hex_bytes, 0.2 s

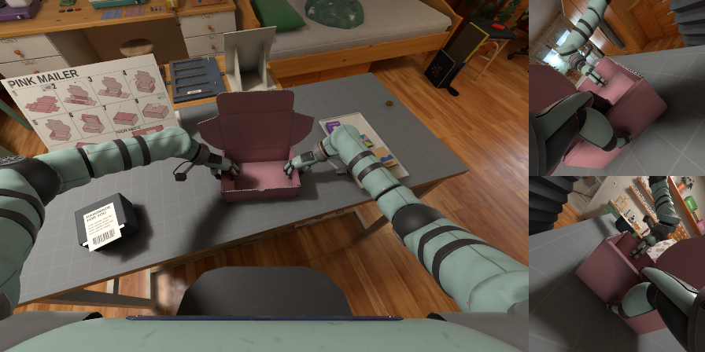R 103 612 399, -16 99 -1, -98 -16 -7, 4, tips 13 35 104, 18 51 105, 3 52 104. L -122 593 379, 7 100 1, -99 7 -8, 21, tips 13 -22 103, 17 -56 104, 3 -57 104. Base. Head 0 55. Camera 626, 0 84 55, 100 0 0

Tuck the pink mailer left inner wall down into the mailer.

800800800800800800FFF800800800800800800800800800806818804800800800EE58027DC7FC8068147FB8008127FA800800800800800
